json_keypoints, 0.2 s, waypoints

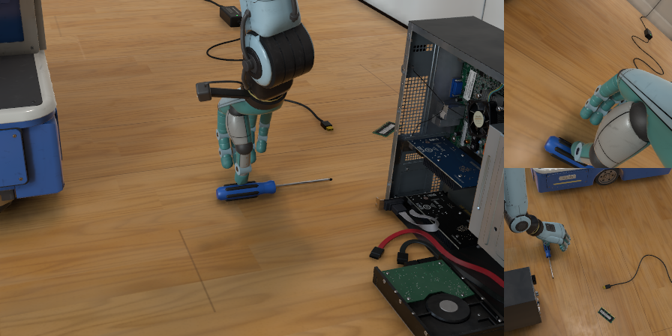R 334 544 40, 0 0 -100, -100 3 0, 36, tips 18 29 148, 25 83 149, 5 83 149, -15 84 145, -33 86 130. Camera 1283 237 573, -83 29 -47, 32 95 3
{"arm": {"points": [333.5, 544.3, 159.5, 361.7, 542.9, 39.6, 305.7, 544.7, 39.5], "thumb": [17.8, 28.9, 147.8], "index": [25.3, 82.5, 149.0], "middle": [4.9, 82.9, 148.6], "ring": [-14.5, 83.5, 145.0], "little": [-32.6, 85.7, 130.0]}}

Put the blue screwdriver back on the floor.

{"arm": {"points": [339.8, 543.9, 159.3, 367.6, 543.5, 39.3, 311.8, 545.3, 39.3], "thumb": [18.1, 28.5, 147.9], "index": [25.4, 82.4, 149.0], "middle": [4.9, 82.8, 148.6], "ring": [-14.5, 83.5, 145.1], "little": [-32.5, 86.0, 130.0]}}
